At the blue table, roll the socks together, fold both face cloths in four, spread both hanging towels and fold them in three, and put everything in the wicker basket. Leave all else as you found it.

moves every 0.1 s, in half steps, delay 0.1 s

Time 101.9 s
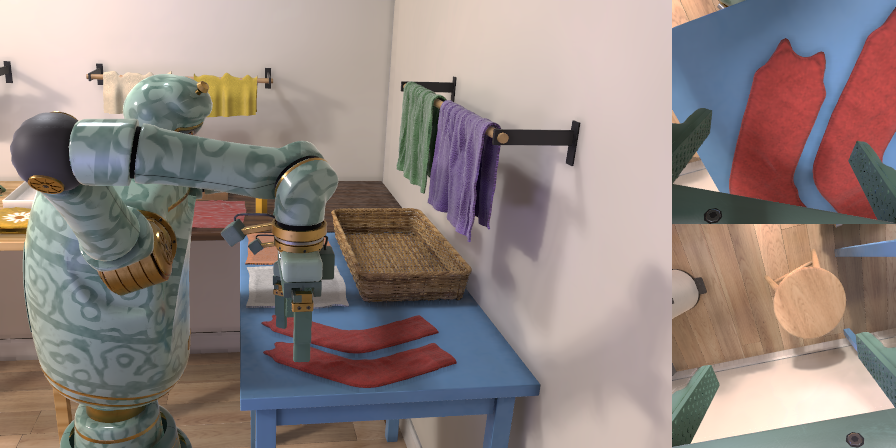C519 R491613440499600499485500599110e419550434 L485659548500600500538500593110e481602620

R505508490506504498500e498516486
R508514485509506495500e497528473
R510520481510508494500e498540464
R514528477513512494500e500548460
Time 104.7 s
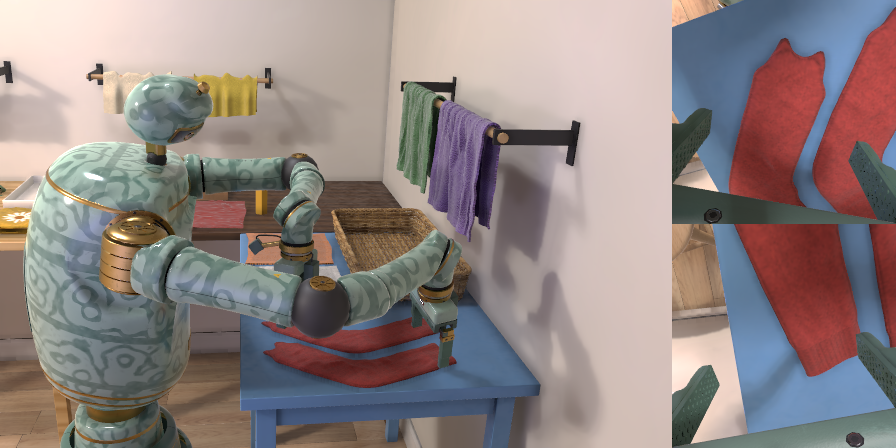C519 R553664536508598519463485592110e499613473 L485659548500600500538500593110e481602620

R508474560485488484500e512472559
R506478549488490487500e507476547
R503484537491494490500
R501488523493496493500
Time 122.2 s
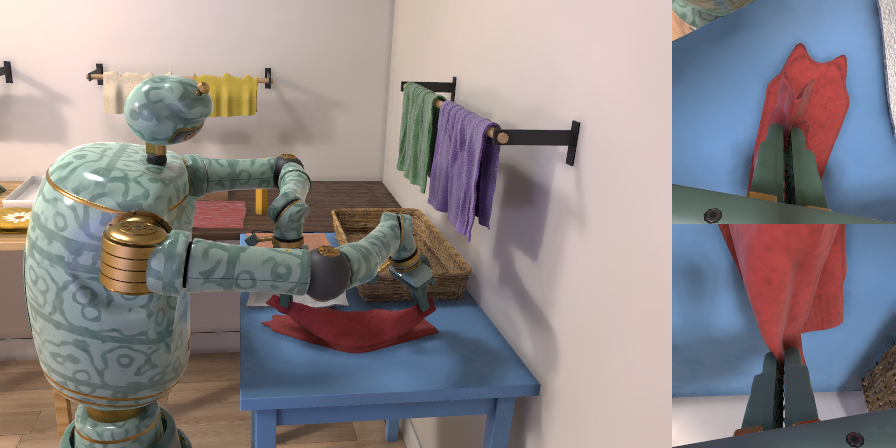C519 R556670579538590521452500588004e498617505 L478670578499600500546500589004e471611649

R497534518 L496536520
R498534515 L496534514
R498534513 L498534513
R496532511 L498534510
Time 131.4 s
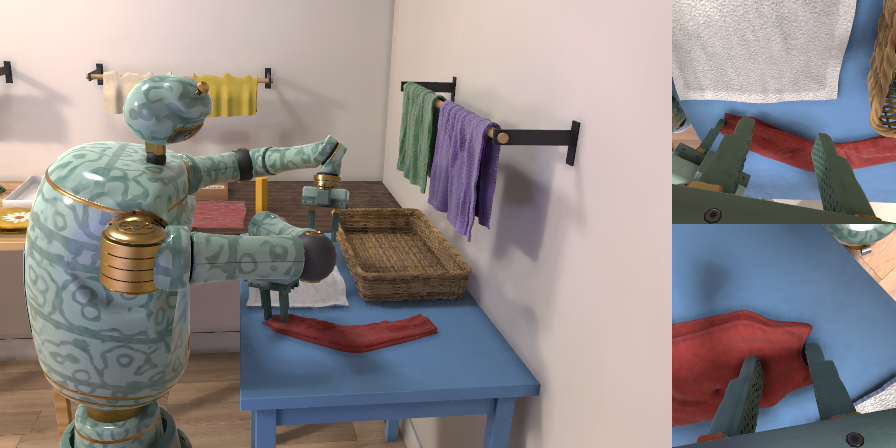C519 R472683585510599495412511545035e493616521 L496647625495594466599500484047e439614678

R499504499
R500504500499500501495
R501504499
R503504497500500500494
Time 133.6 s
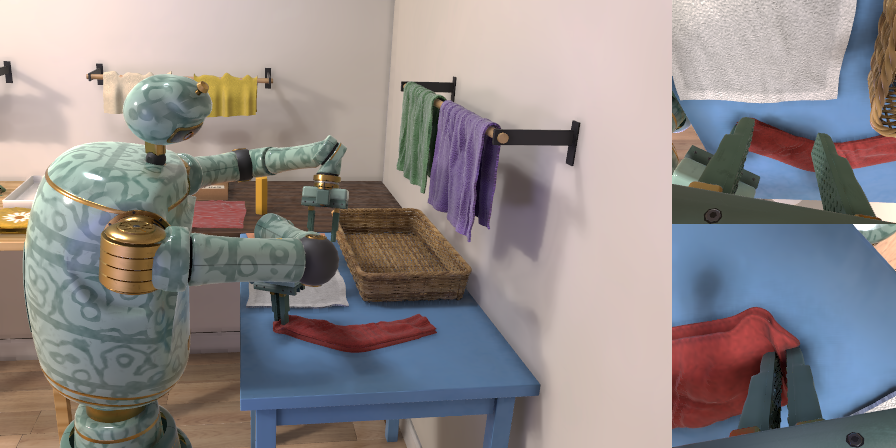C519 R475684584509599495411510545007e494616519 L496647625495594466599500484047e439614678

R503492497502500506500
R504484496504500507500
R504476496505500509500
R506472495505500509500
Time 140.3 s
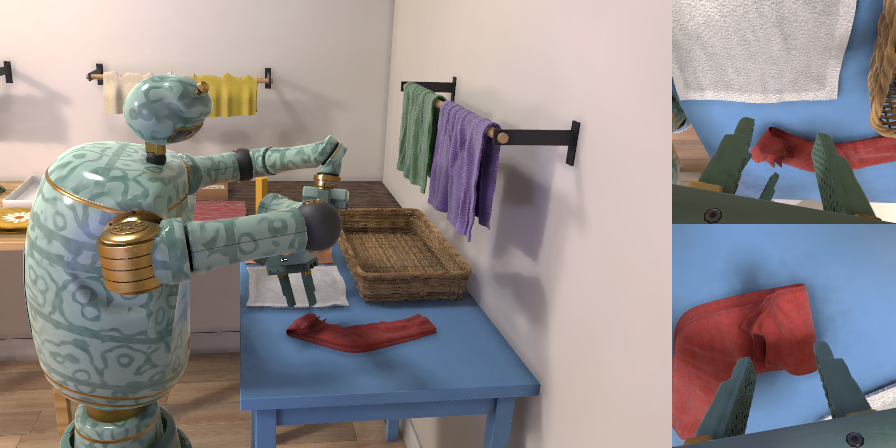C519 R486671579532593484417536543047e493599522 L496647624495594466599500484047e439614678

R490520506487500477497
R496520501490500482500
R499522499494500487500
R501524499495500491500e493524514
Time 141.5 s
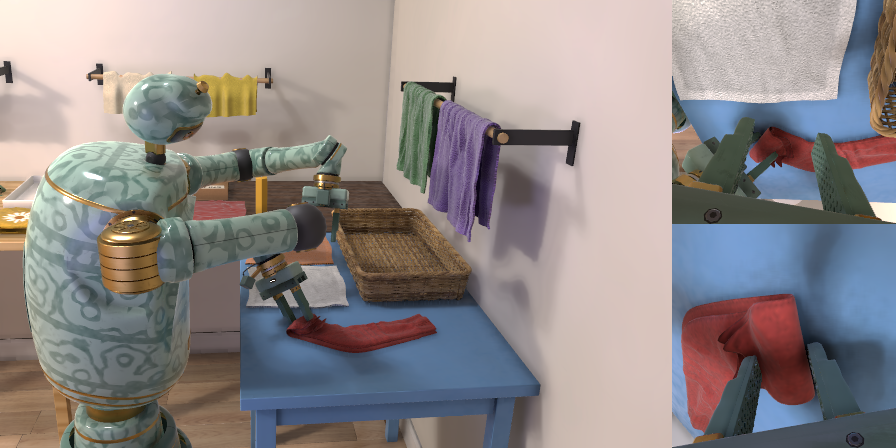C519 R488680578550583475427556538032e488605532 L496647624495594466599500484047e439614678

R500504500500500500491
R497504500
R497502500500500500496
R496504501
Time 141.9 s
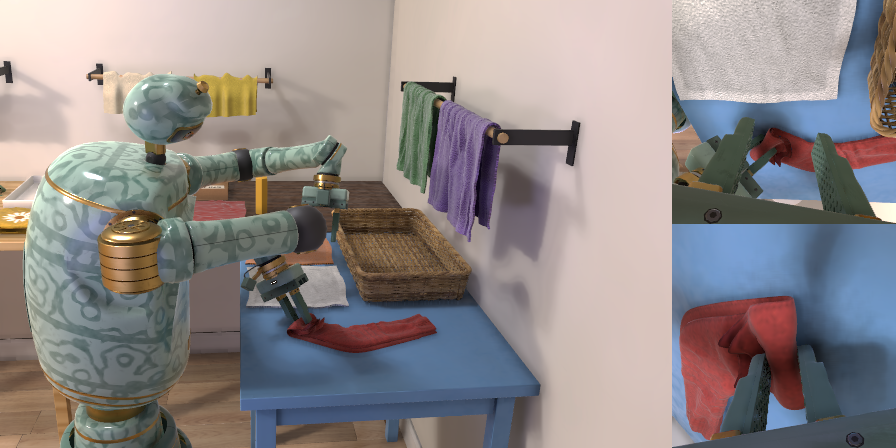C519 R488681578550583474426556538019e488606532 L496647625495594466599500484047e439614678

R497504503500500500492
R496504501e500512500
R497502500e501516499
hold
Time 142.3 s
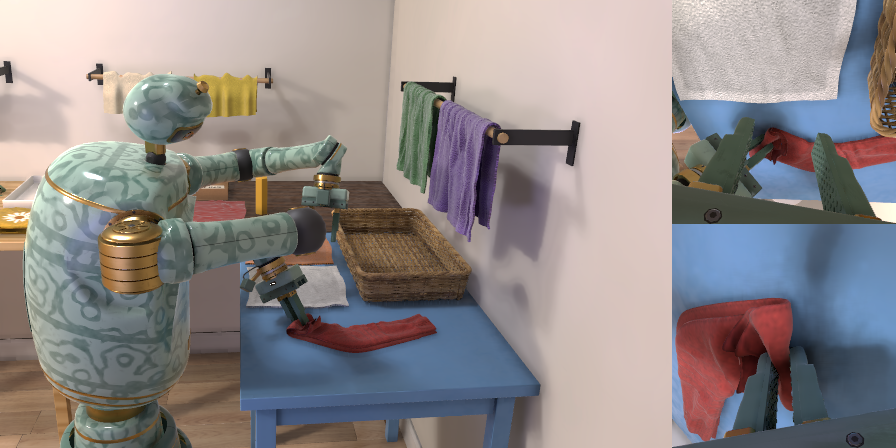C519 R487682578550583474426556538012e488607532 L496647625495594466599500484047e439614678

hold
hold
R500500500500500500497
hold
R497500500
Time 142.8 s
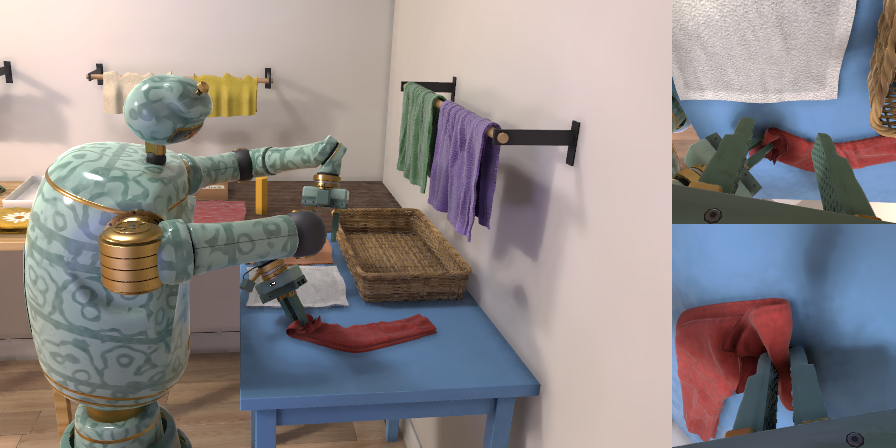C519 R487682578550583474427556538009e488609532 L496647625495594466599500484047e439614678

R497500500
R499500499500500500497
R500500500500500500505
R500502500500500500504
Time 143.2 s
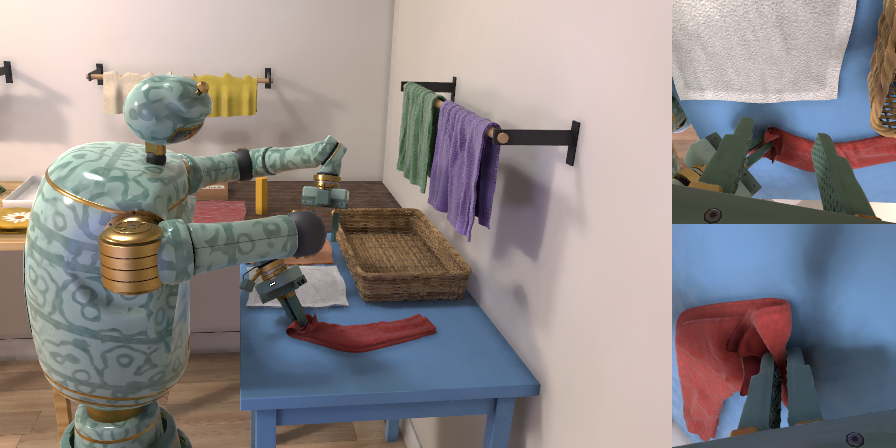C519 R487682578550582474427557537007e488608532 L496647625495594466599500484047e439614678

hold
R499500499
hold
R497500500501500501490
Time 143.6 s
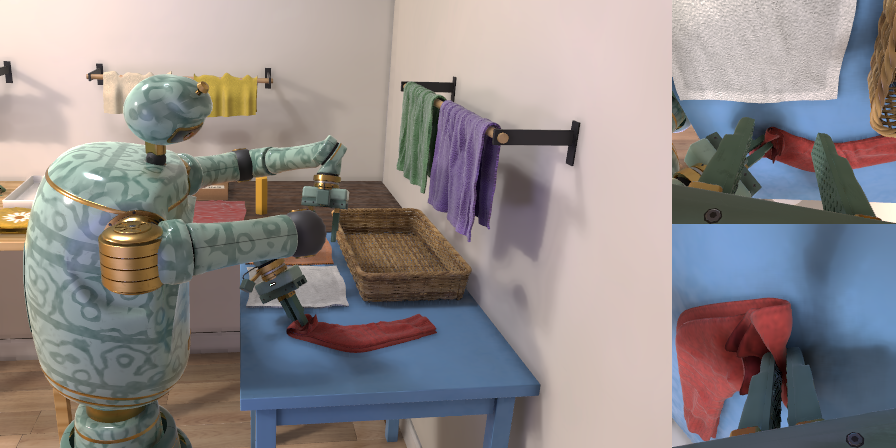C519 R487682578551582474427557537007e488608532 L496647624495594466599500484047e439614678

hold
hold
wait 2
R500496500505500509500
R500490500509500516500
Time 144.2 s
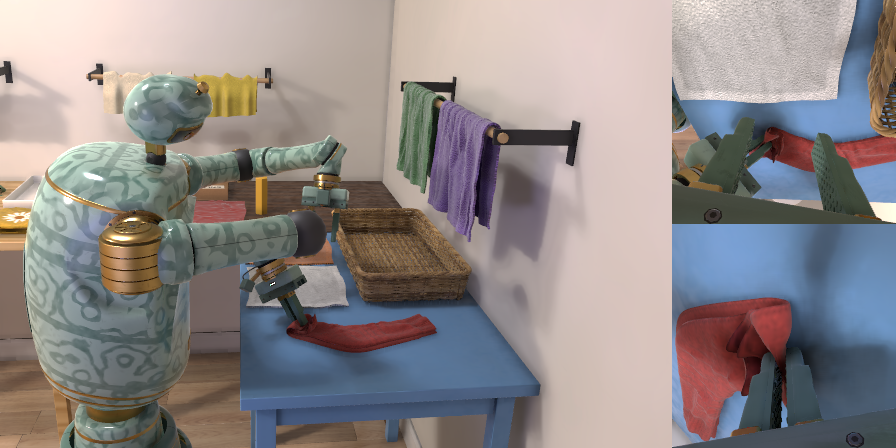C519 R487682579550582474427557538006e488608532 L496647624495594466599500484047e439614678

R501482499510500520500
R503474497510500520500
R504472496510500520500
R504474496510500520500
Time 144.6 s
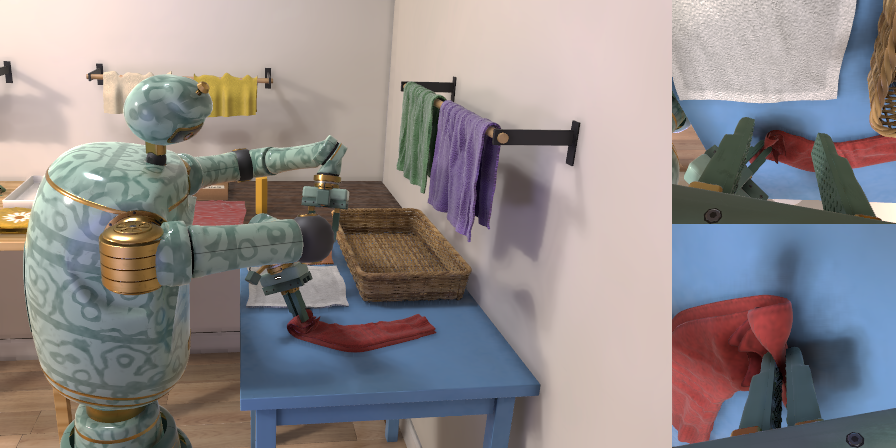C519 R488678578537591481419542541006e493608523 L496647625495594466599500484047e439614678

R507480496513500523500
R509484495515500526500
R512486492515500529500
R516486491515500529500
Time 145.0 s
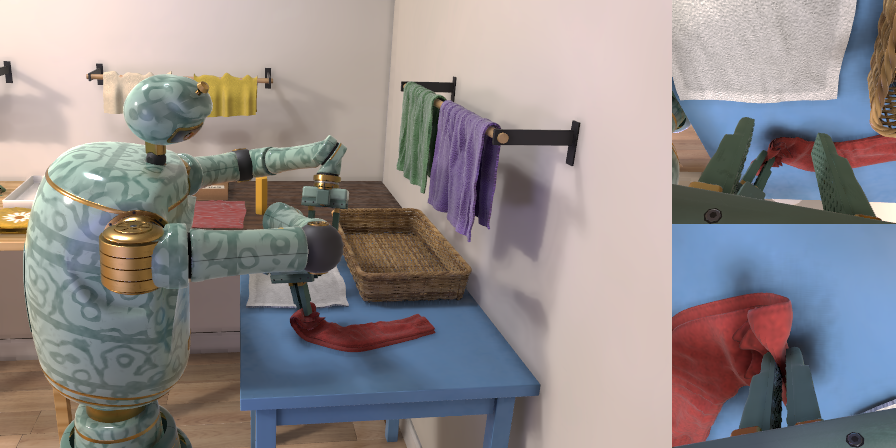C519 R489675578523597488414526544006e496610515 L496647625495594466599500484047e439614678

R518486490515500529500
R518486490517500531500e507534448
R515488492517500531500
R513490494515500529500
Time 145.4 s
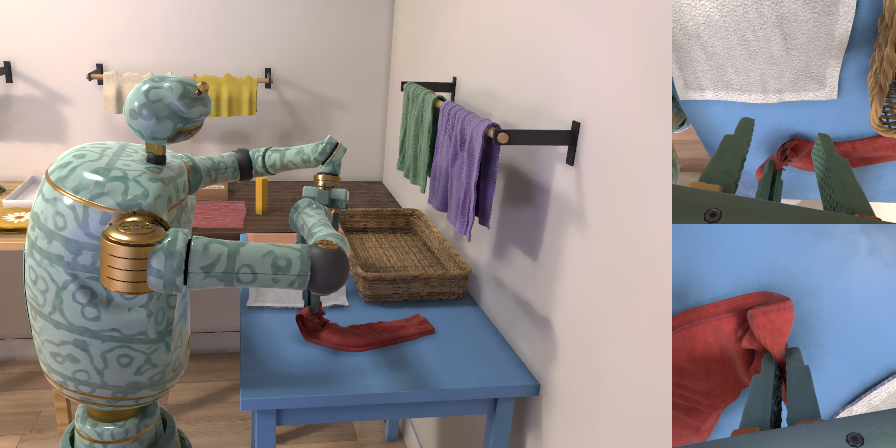C519 R493672575498600501411498545006e499617502 L496647625495594466599500484047e439614678

R507492496517500528500
R503494497515500526500
R499496499510500518500
hold
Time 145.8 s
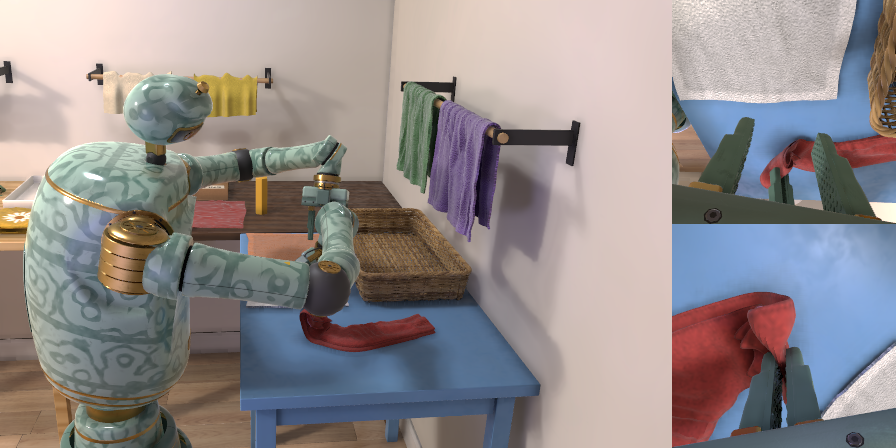C519 R495670575479597511413476544006e499622496 L496647624495594466599500484047e439614678

hold
hold
hold
R499498501506500513500
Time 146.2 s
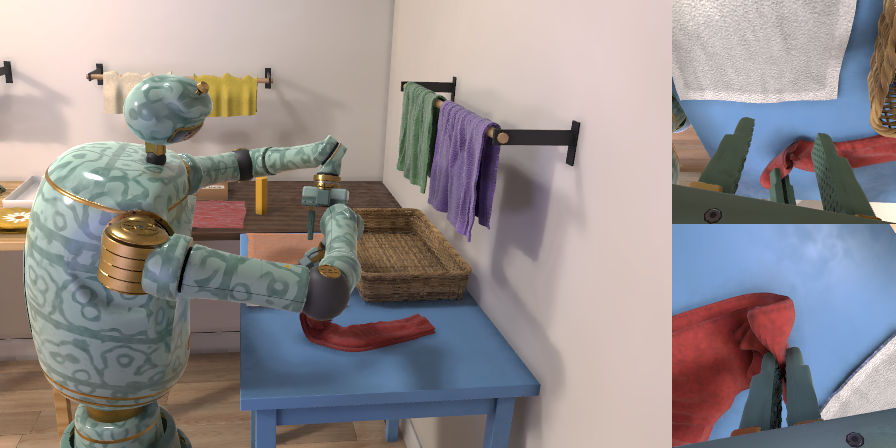C519 R495670575478597512414475544006e499622496 L496647624495594466599500484047e439614678

R499498501511500525500
R501500499515500529500
R503502497515500529500
R504504496517500531500
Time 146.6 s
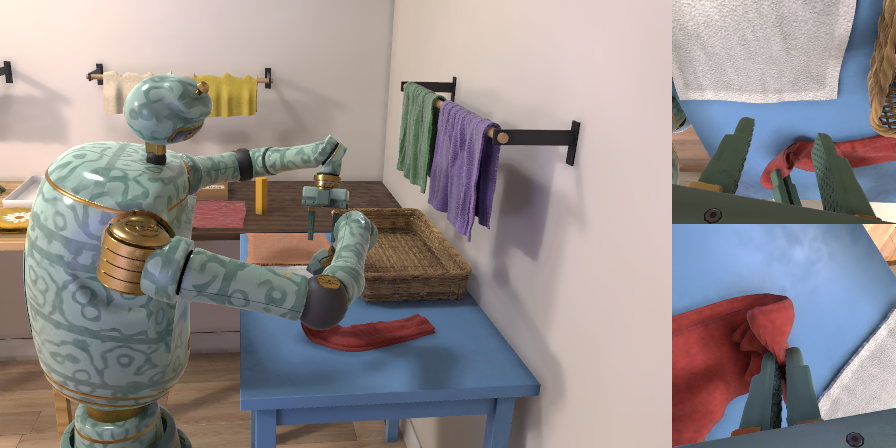C519 R495670575462590519419457541006e498625494 L496647624495594466599500484047e439614678

R509504495517500528500
R510504494517502528500
R510504494515500529500
R509504495515500529500
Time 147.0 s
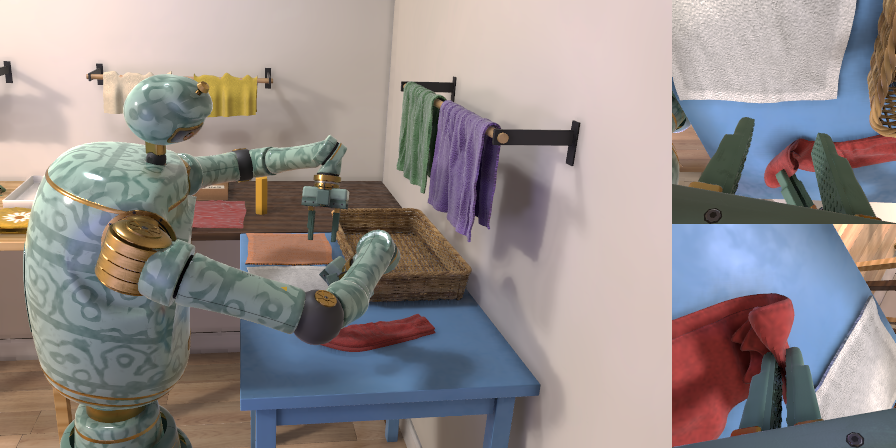C519 R497671574444577529431437535006e496631492 L496647624495594466599500484047e439614678

R509506495514500528500
R513508494510500518500
R515510492505500509500
R513512491501500504500
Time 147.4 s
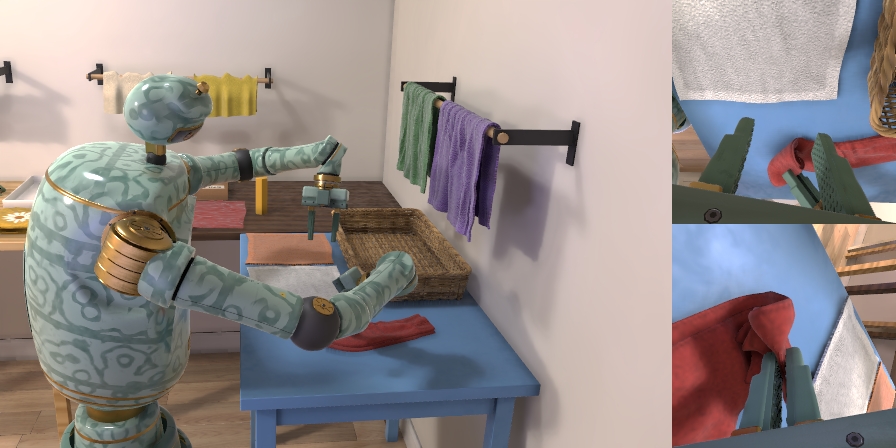C519 R500673572432564535443423529006e495635494 L496647624495594466599500484047e439614678

R512514492
R515516492501500501500
R515514492
R516512491501500501500
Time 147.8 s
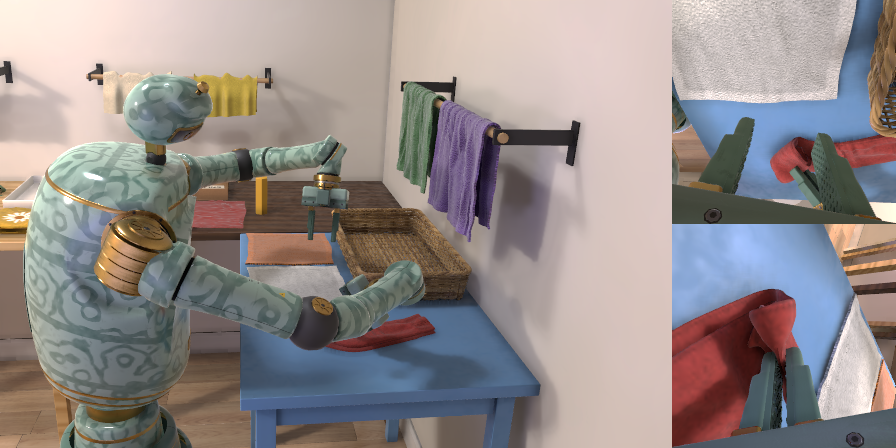C519 R502676571430562536444422528006e494636495 L496647625495594466599500484047e439614678

R518510490
R516508491
R512506492
R507504496
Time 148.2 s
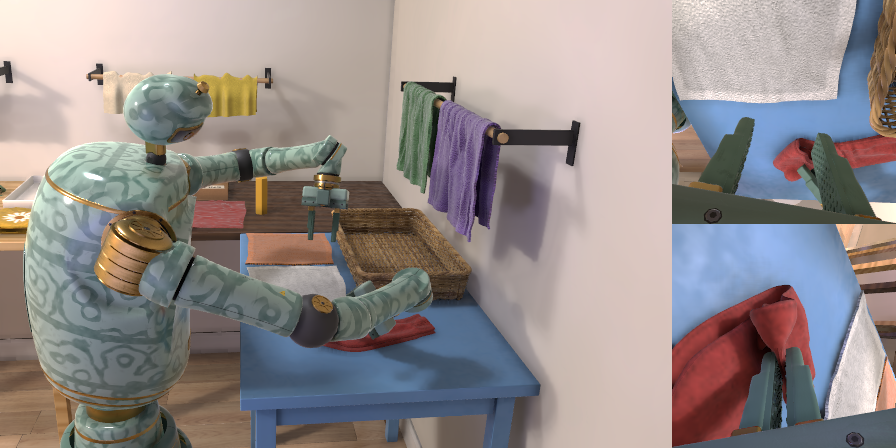C519 R506679569430562536445421528006e494636498 L496647624495594466599500484047e439614678

hold
hold
hold
hold
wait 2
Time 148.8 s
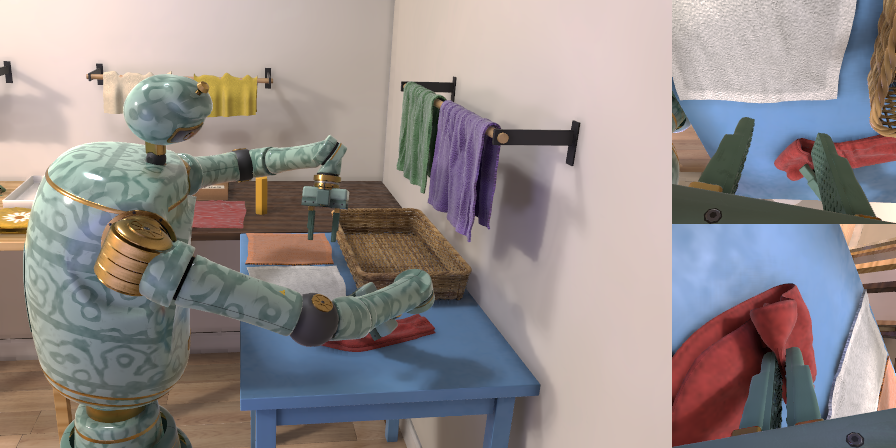C519 R506679569430562536445422528006e494635498 L496647624495594466599500484047e439614678

R497498500500500500510
R496496501500500500511
R494494502
R494494502500500500509
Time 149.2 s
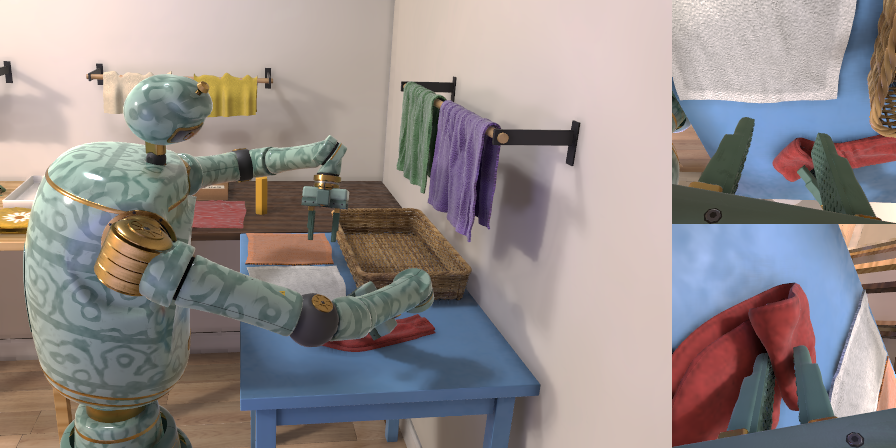C519 R506678569430562536445422528017e494635498 L496647624495594466599500484047e439614678

R494492502
R496490501
R501488499497500497500
R509486495496500493503
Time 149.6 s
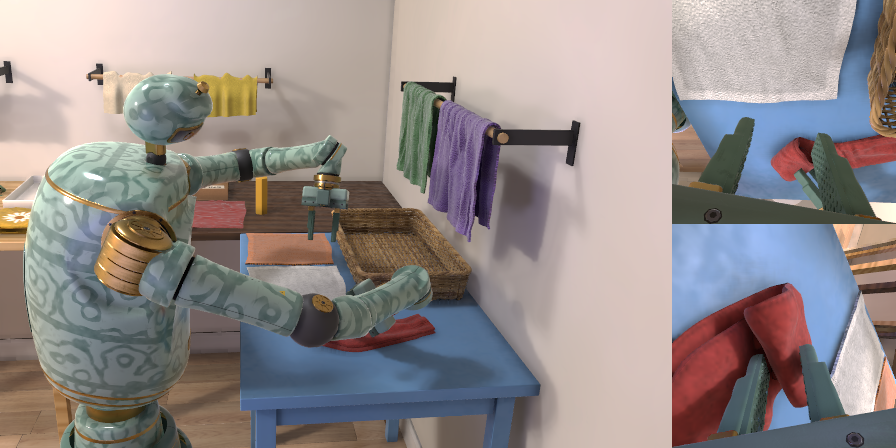C519 R505677569430562535444422528026e494635497 L496647624495594466599500484047e439614678

R515482490496500493500
R519478488496500493500
R518478490495500491500
R512480492496500490505
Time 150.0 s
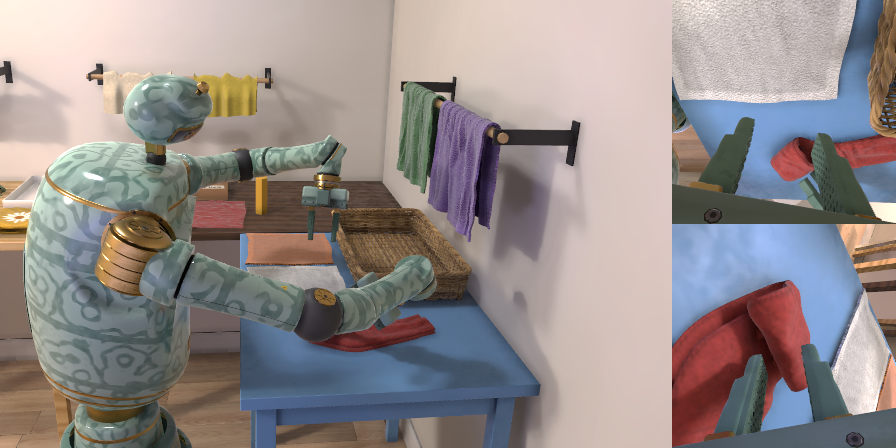C519 R509673567435568533439427531029e496631496 L496647624495594466599500484047e439614678

R506484495494496484500
R500488497492492475504
R496490501490492471500
R493488501490492471503
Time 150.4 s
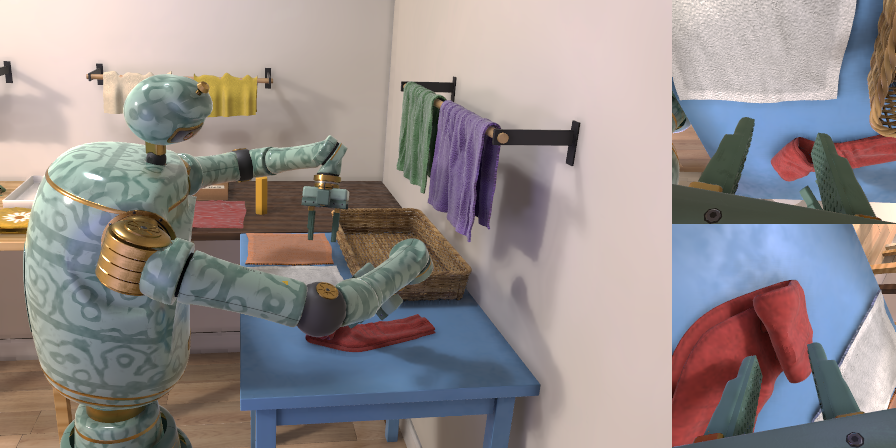C519 R510670567443577528429437532038e497628494 L496647625495594466599500484047e439614678

R490488504489492472500
R488490505489492472504
R487490506490490471500
R484490506490490471504
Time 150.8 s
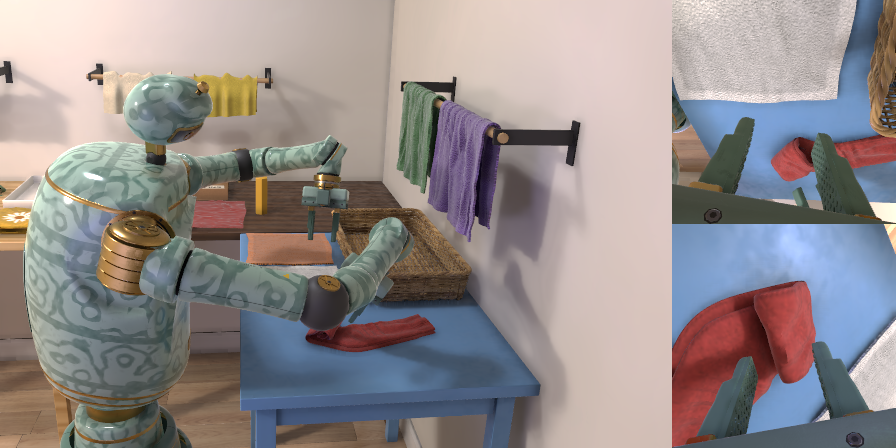C519 R508668568462591518415458531045e498624492 L496647625495594466599500484047e439614678

R484490506489492472500
R484490506489492472504
R487490506490490471500
R488492505490490471503
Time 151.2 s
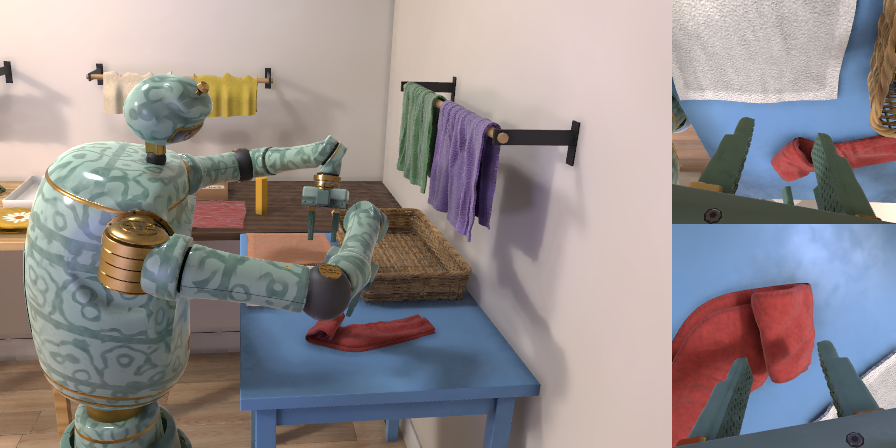C519 R505666569481598509406479527053e499619494 L496647625495594466599500484047e439614678

R491494505489492472500
R494494502489492472504
R497496500490490471500
R500496500490492471500
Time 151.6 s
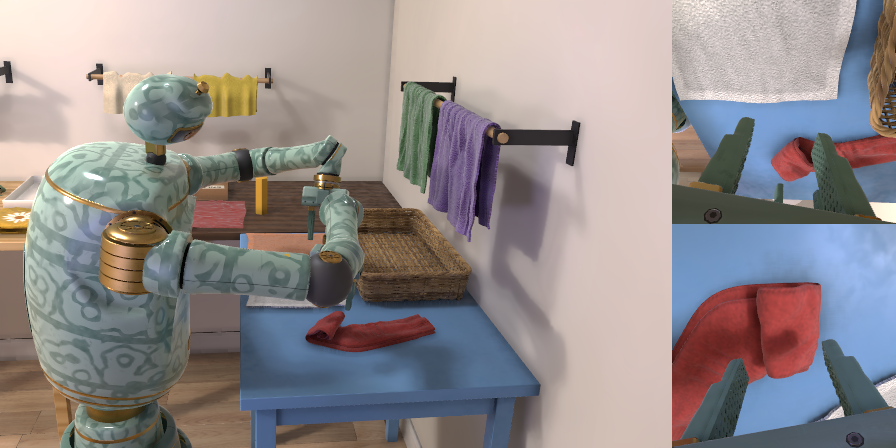C519 R504665570501600501402501521060e500614497 L496647625495594466599500484047e439614678

R500498500494496484500
R500498500498498494500
hold
hold
R496502501496506490500e499498511
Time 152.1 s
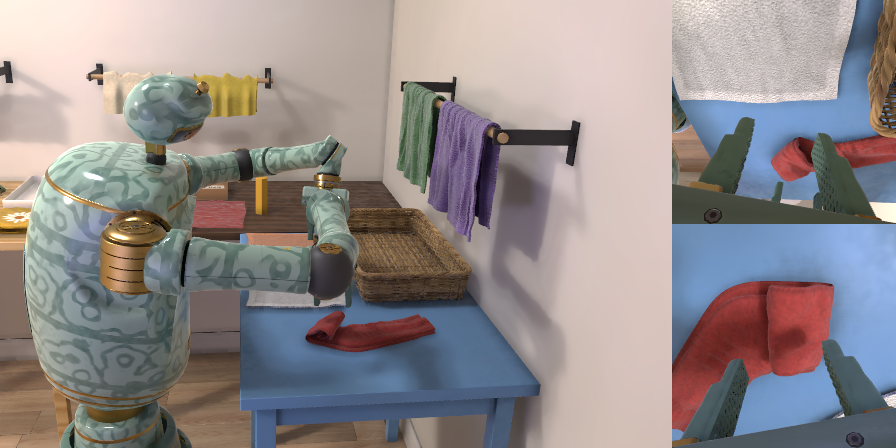C519 R504665570509600498402509519060e500613498 L496647624495594466599500484047e439614678

R494504502493512480500
R490506506490514474500
R487508509492516475500
R481512512492516475500
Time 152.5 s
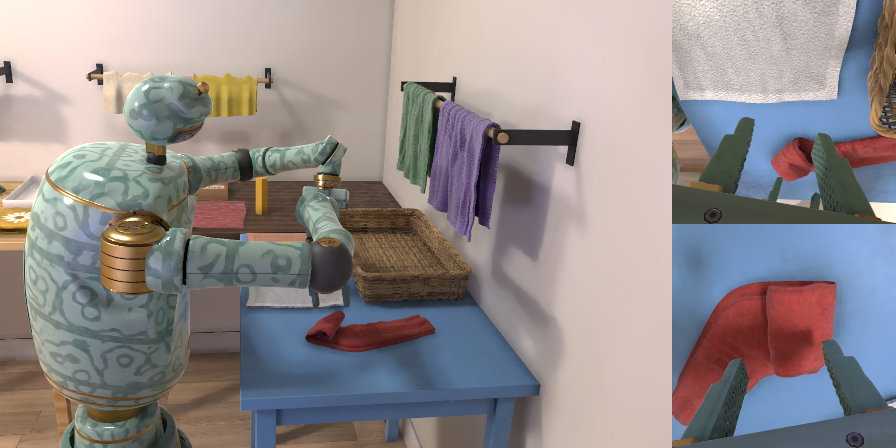C519 R503666570521598493406522525060e499610502 L496647625495594466599500484047e439614678

R478516511490516474503
R480516510489514475500
R482516510490514477500
R487516506492516475500
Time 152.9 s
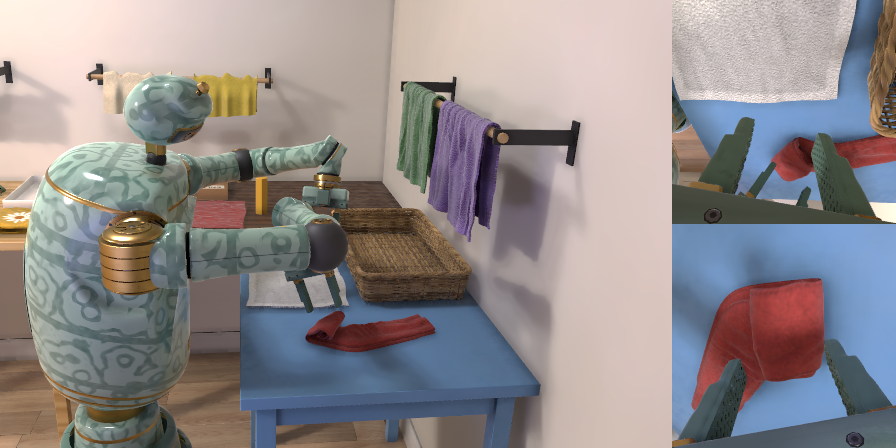C519 R499669573537591484415541533063e497605513 L496647625495594466599500484047e439614678

R491516502492514475500
R496518501494508484500e485504532
R499522501496502493497e493518514
R501524499497500497497 L499498499
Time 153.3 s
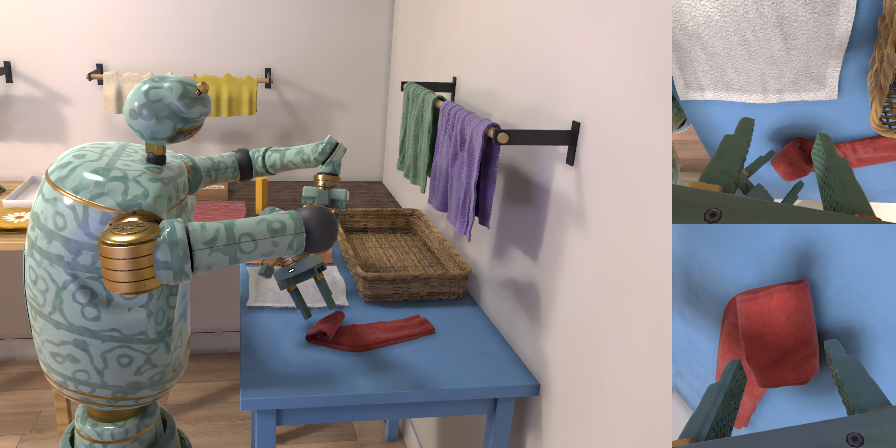C519 R498672574549583475426555538063e493603523 L496647625495594466599500484047e439614678

R503524497499500496500
R503520497499500496500
R500514497499500496494
R503510497
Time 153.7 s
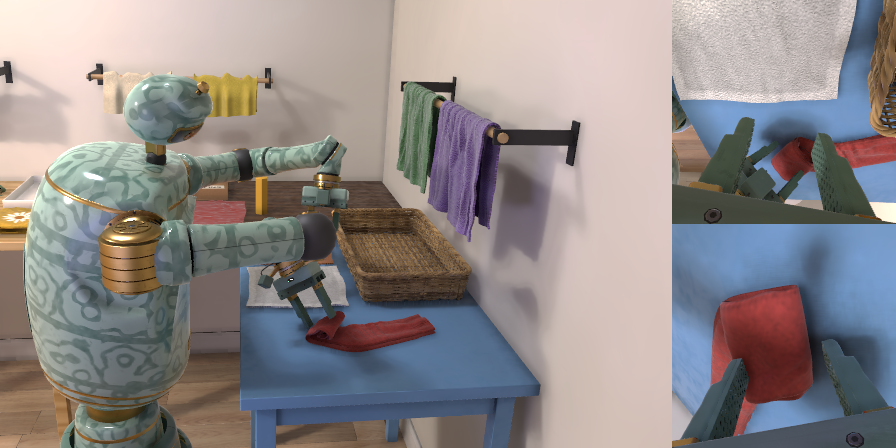C519 R498678574552581473428559537054e492607524 L496647624495594466599500484047e439614678

R504506496500500500494
R504504496
R503502497500500500492
R501502499
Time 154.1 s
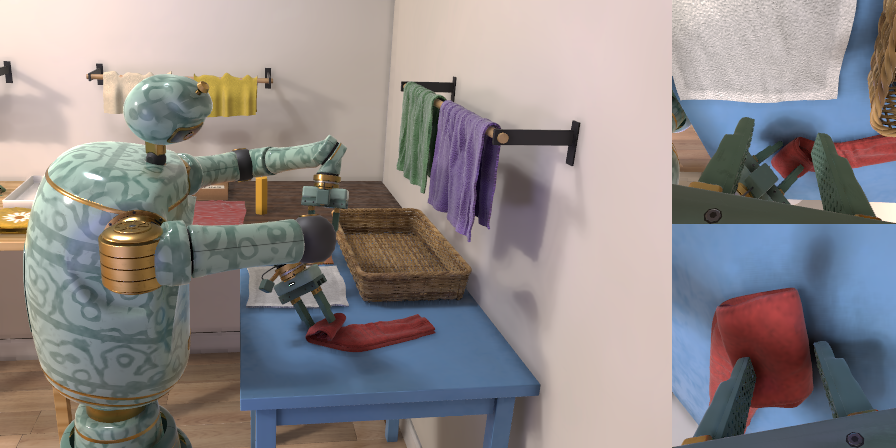C519 R499679573552581473428559537048e492608524 L496647624495594466599500484047e439614678

R500502500500500500490
R500500500500500500490
R500500500
R497500500500500500492
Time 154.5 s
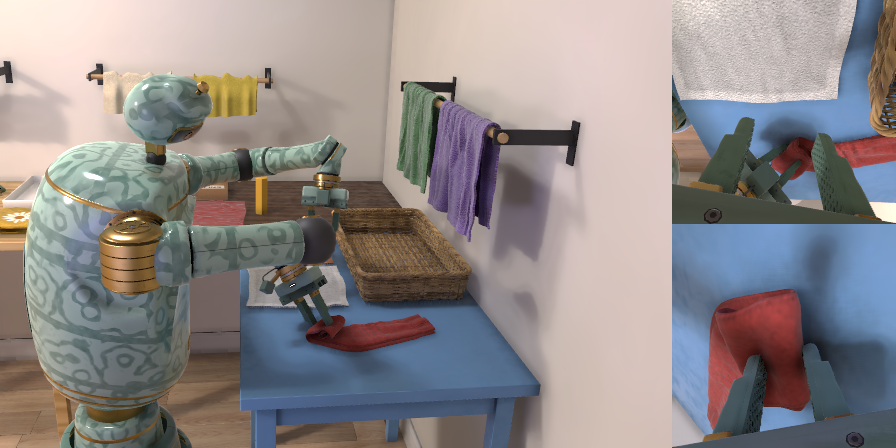C519 R500680573552581473428559537030e492609524 L496647625495594466599500484047e439614678

hold
hold
R500500500
R500500500500500500492
